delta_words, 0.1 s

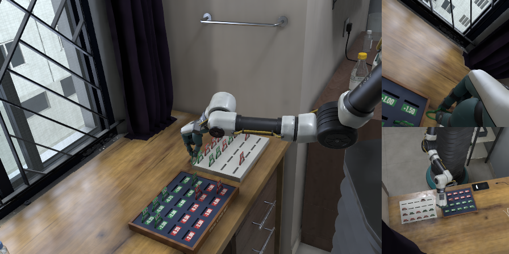R -54 661 987, -5 100 3, -79 -6 61, 0, tips 15 38 125, 17 52 126, 6 44 66, -10 41 59, -22 40 54. Base. Camera 1531, -4 50 87, 100 9 0

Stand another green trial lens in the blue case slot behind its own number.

R left 32 down 17 near 13 tipaway 0t501507498i501494498m500500500r500500500l500500500 B500500500
